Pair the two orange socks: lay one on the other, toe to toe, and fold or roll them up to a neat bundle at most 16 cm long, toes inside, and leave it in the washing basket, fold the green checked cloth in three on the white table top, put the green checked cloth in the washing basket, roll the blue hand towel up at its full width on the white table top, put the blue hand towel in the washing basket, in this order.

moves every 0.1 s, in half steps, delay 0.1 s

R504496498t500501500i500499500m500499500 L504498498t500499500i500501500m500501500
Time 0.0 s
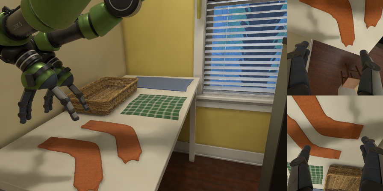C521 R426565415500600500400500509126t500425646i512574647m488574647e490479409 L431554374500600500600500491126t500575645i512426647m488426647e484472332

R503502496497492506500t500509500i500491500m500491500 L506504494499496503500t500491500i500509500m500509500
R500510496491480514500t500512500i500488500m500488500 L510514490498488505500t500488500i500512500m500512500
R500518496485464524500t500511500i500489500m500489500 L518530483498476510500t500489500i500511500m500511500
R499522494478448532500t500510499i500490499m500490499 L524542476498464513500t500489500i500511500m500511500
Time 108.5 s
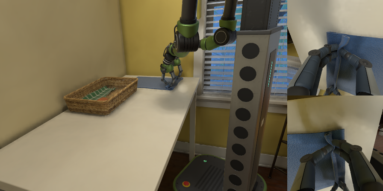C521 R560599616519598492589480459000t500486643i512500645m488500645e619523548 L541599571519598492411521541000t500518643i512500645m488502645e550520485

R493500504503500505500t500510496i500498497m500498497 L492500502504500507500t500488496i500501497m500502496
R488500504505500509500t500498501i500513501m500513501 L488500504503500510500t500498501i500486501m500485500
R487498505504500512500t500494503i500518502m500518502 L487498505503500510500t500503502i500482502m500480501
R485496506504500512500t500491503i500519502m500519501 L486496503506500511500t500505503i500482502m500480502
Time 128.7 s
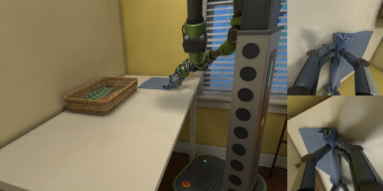C521 R565599614449583524575556466004t500484646i512505647m488503648e630521523 L545599570450583524424444534005t500516646i512494648m488495647e559521480

hold
R497492499497500495500 L496492500497500495500
R492482502492500486500 L490482503492500486500
R480470506488500473500 L480472506488500473500
R468464512481500460500 L469466510481500460500
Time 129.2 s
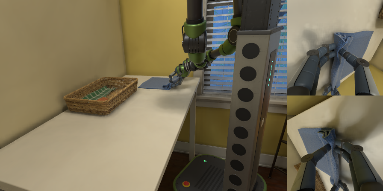C521 R564598615453585522578552464004t500484646i512505647m488503648e631521523 L544598570453586522422448535004t500516646i512494648m488495647e558521478

R458462518478500450500 L457464516478500450500
R450468525475500445500 L450468522475500445500
R446474526474502443500 L445474525476500442500
R445480529473504442500 L444480527476500442500i500525486
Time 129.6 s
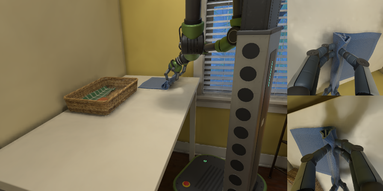C521 R558593617476597510588526461003t500485645i512506648m488504648e629523535 L538593572478597510412475540004t500515645i512493648m488495647e553522478

R445484529473504442500 L442484527474502443500
R443488528473504442500 L440488528474502443500
R438492528473502442500 L437494527473502442500
R435498530473502442500t500528485 L434500529473500442500t500472485
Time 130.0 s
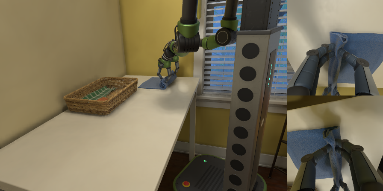C521 R550591621508600496591491458003t500486645i512507648m488505649e614523553 L530592577509600496409510541004t500514644i512492648m488493648e548519489

R436506529475500445500 L435508528475500445500
R442516527478500450500 L442518527479500452500
R456522519484500461500 L456526519484500461500
R472524511489500474500 L472526511490500473500t500473486
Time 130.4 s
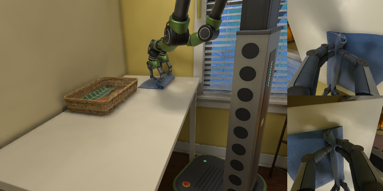C521 R540593626537591483583459462003t500487644i512508649m488506649e593514572 L520593581538591483417541538004t500513644i512491649m488493648e537510506

R488520502494500485500 L485520501494500485500
R496512497 L495512498
hold
hold
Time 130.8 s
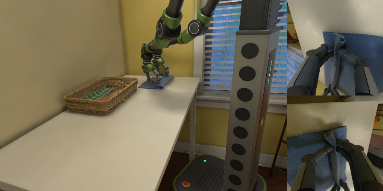C521 R538596627545587479579450463003t500487644i512508649m488506649e587509577 L518597582546586479422550536004t500513644i512491649m488493649e533505512

hold
hold
R496500500504500507500t500526487 L496500497504500507500t500474487i500527485
R492500502507500517500t500515493i500486491m500485490 L493500499508500516500t500485493i500515491m500514491
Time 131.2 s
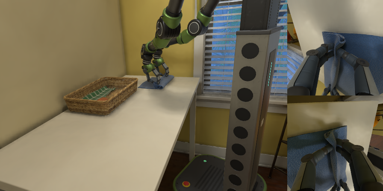C521 R538596627545587480579451463003t500487644i512508649m488506649e587509577 L518597582546587479421550536004t500513644i512491649m488493649e533505512

R490498503510500522500t500494500i500509497m500509497 L489498501510500524500t500506500i500493497m500491497
R490496503511500526500t500479502i500523498m500521498 L488496504511500526500t500521502i500477498m500481498
R488494504513500525500t500476502i500524499m500527498 L488494504511500526500t500524502i500477499m500476499
R487494505511500526500t500480501i500521500m500523499 L487494505513500525500t500520501i500479499m500477500
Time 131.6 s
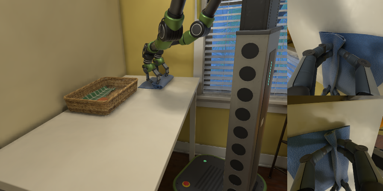C521 R536596628535592484584462461027t500476645i512521647m488518647e592513572 L516597583535592484416539539027t500524645i512479647m488481646e536509507

R487492505511500526500t500492500i500510500m500512499 L487492505513500525500t500508500i500490499m500488500
R487486505512500527500t500499500i500503500m500504500 L487488505514500526500t500501500i500497500
R490470503515500533500 L490470503514500531500
R497450499518500538500 L496452497518500538500
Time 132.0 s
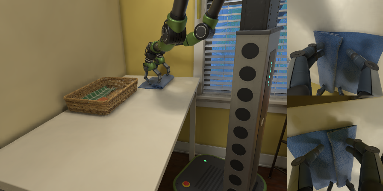C521 R533595629521597490588477459054t500464645i512535647m488535646e598517568 L513596584522597491412524541054t500536645i512465646m488465647e540513501

R513440491523500547500 L515440490521498548500
R535442481526500554500 L534442479525498555500
R562456467528500560500 L561454470528498560500
R580470459528500562500 L579468460528500562500
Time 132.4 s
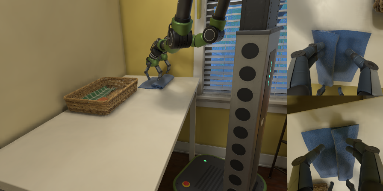C521 R535587629495600502591505458053t500464645i512535647m488535646e614523554 L515588583496600502409496541053t500536645i512466647m488465647e547519489

R587482456528500560500 L588482457528500560500
R585494459527500556500 L587494458527500556500
R571512467523502547500 L571512467523500547500
R555530475519502535500 L552530474520500537500
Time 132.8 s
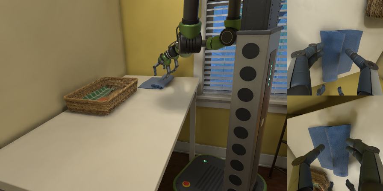C521 R547584622464592516584540462053t500464645i512535647m488535647e629523534 L527584577464592516416461538053t500536645i512466647m488465647e553522477

R533552485512502523500 L530552484512502523500
R515566494507502512500 L514566492507502512500
R504564498 L504564498
R498552501 L500554500
